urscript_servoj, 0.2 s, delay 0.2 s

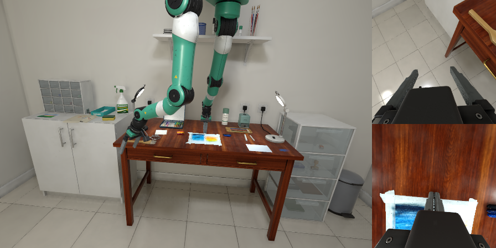R joints 51 17 32 -4 -38 15, 194 -459 16, 9 -18 -98, -89 -45 0, 2. L joints 0 -6 75 0 -41 0, 330 199 83, 48 0 -88, 0 -100 0, 80. Torso joints 467. Base. Camera -379 781 517, 49 -81 -31, -85 -53 4
servoj([0.8953, 0.2952, 0.5616, -0.0729, -0.6624, 0.2621]) # right
rq_move(250) # right
servoj([0.0000, -0.0972, 1.3173, -0.0005, -0.7196, 0.0010]) # left
rq_move(0) # left
set_torso([0.467])
set_base([0.000, 0.000, 0.0000])

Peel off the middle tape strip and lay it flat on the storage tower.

servoj([0.8863, 0.1404, 0.8807, -0.0709, -0.7988, 0.2619]) # right
rq_move(240) # right
servoj([0.0001, -0.0969, 1.3159, -0.0001, -0.7182, 0.0005]) # left
set_base([0.000, 0.000, 0.0002])
